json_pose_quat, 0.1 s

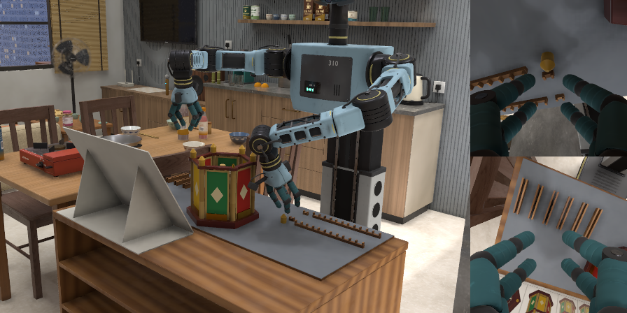R 410 -352 238, -14 -5 -99, -35 94 0, 29, tips 18 -23 131, 19 22 131, -19 23 131, -19 -23 131. L 405 83 66, -40 14 -91, -34 -94 0, 29, tips 19 23 131, 19 -22 131, -19 -22 131, -19 23 131. Base. Camera 1582 962 590, -71 -66 -25, -68 73 2
{"right": {"position": [0.410, -0.352, 0.238], "rotation": [0.075, 0.178, -0.981, 0.014], "gripper": 0.029, "thumb": [0.018, -0.023, 0.131], "index": [0.019, 0.022, 0.131], "middle": [-0.019, 0.023, 0.131], "ring": [-0.019, -0.023, 0.131]}, "left": {"position": [0.405, 0.083, 0.066], "rotation": [0.037, -0.961, 0.171, 0.213], "gripper": 0.029, "thumb": [0.019, 0.023, 0.131], "index": [0.019, -0.022, 0.131], "middle": [-0.019, -0.022, 0.131], "ring": [-0.019, 0.023, 0.131]}, "base": [0.000, 0.000, 0.000]}

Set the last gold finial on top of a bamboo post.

{"right": {"position": [0.406, -0.355, 0.237], "rotation": [0.085, 0.172, -0.981, 0.016]}, "left": {"position": [0.405, 0.082, 0.060], "rotation": [0.036, -0.962, 0.171, 0.211], "gripper": 0.028}}
